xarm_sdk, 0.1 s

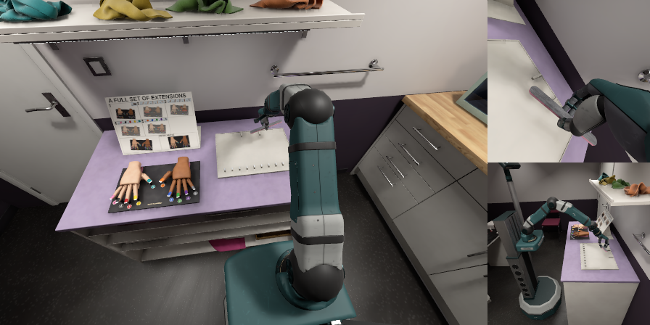R 737 -59 143, -1 -18 -98, 99 15 -4, 12, tips 15 32 124, 21 59 125, 4 59 125. Base. Head -8 52. Camera 15 162 781, 61 -9 -78, -15 -99 0
arm.set_servo_cartesian([737.0, -59.1, 142.8, -177.6, 10.4, 99.3])
arm.set_gripper_position(108)
arm.move_thumb(14.9, 32.0, 123.8)
arm.move_index(20.9, 59.0, 124.8)
arm.move_middle(3.8, 59.5, 124.8)
base.move(0.0, 0.0, 0.0)
head.move(-8.5, 51.6)

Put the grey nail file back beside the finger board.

arm.set_servo_cartesian([787.8, -15.9, 136.1, -179.9, 3.8, 92.8])
arm.set_gripper_position(3)
arm.move_thumb(17.9, 57.1, 113.5)
arm.move_index(20.1, 42.9, 117.9)
arm.move_middle(4.3, 49.9, 120.2)
head.move(-8.6, 51.6)
